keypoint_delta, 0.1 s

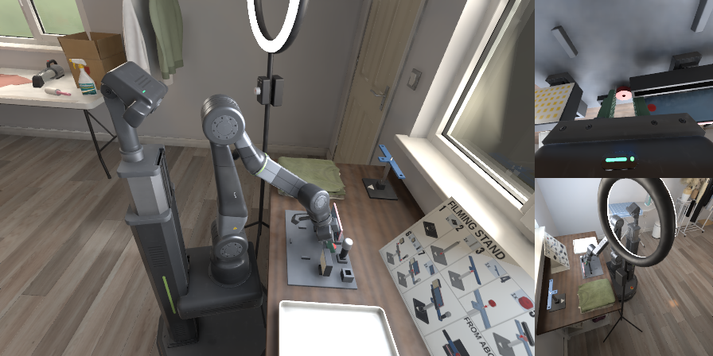R 270 712 596, 42 90 -5, 13 0 99, 29. Base. Camera 743, 4 59 81, 100 -6 0

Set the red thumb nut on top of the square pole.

R496483501504500527497500471 B500500500
